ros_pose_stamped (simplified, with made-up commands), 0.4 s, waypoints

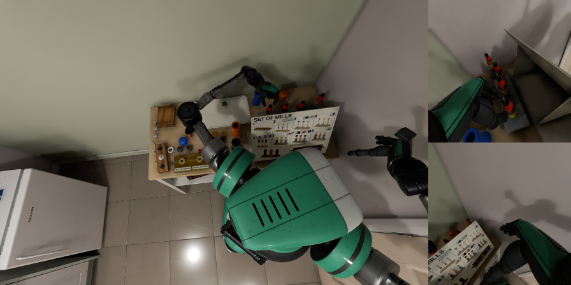R 328 -108 439, 16 52 -84, 87 -47 -13, 96, tips 15 -12 123, 21 106 124, 4 106 125, -13 107 122, -28 104 102. L 469 278 170, -21 -23 -95, -72 69 0, 18, tips 15 -25 124, 15 -72 126, 7 -43 67, -10 -41 59, -22 -40 54. Base. Camera -104 110 1070, 24 28 -93, 59 -80 -9
right_pose: {position: {x: 0.3278, y: -0.1084, z: 0.4389}, orientation: {x: -0.833, y: -0.474, z: -0.209, w: 0.195}}
right_gripper: {position: 0.0960}
right_thumb: {thumb_x: 0.0150, thumb_y: -0.0120, thumb_z: 0.1231}
right_index: {index_x: 0.0211, index_y: 0.1056, index_z: 0.1242}
right_middle: {middle_x: 0.0040, middle_y: 0.1063, middle_z: 0.1253}
right_ring: {ring_x: -0.0125, ring_y: 0.1067, ring_z: 0.1216}
right_little: {little_x: -0.0282, little_y: 0.1044, little_z: 0.1022}
left_pose: {position: {x: 0.4686, y: 0.2781, z: 0.1701}, orientation: {x: 0.389, y: -0.908, z: 0.063, w: 0.145}}
left_gripper: {position: 0.0177}
left_thumb: {thumb_x: 0.0154, thumb_y: -0.0249, thumb_z: 0.1243}
left_index: {index_x: 0.0153, index_y: -0.0720, index_z: 0.1256}
left_middle: {middle_x: 0.0067, middle_y: -0.0433, middle_z: 0.0672}
left_ring: {ring_x: -0.0100, ring_y: -0.0407, ring_z: 0.0593}
left_little: {little_x: -0.0221, little_y: -0.0402, little_z: 0.0543}
base: {forward: 0.0000, left: 0.0000, turn_left: 0.000}

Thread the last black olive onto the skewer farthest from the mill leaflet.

right_pose: {position: {x: 0.3280, y: -0.1083, z: 0.4387}, orientation: {x: -0.833, y: -0.474, z: -0.208, w: 0.195}}
right_thumb: {thumb_x: 0.0149, thumb_y: -0.0120, thumb_z: 0.1231}
left_pose: {position: {x: 0.4537, y: 0.3472, z: 0.1739}, orientation: {x: 0.436, y: -0.887, z: 0.048, w: 0.142}}
left_gripper: {position: 0.0243}
left_thumb: {thumb_x: 0.0154, thumb_y: -0.0194, thumb_z: 0.1242}
left_index: {index_x: 0.0153, index_y: -0.0750, index_z: 0.1256}
left_middle: {middle_x: 0.0057, middle_y: -0.0439, middle_z: 0.0735}
left_ring: {ring_x: -0.0100, ring_y: -0.0404, ring_z: 0.0649}
left_little: {little_x: -0.0212, little_y: -0.0401, little_z: 0.0585}
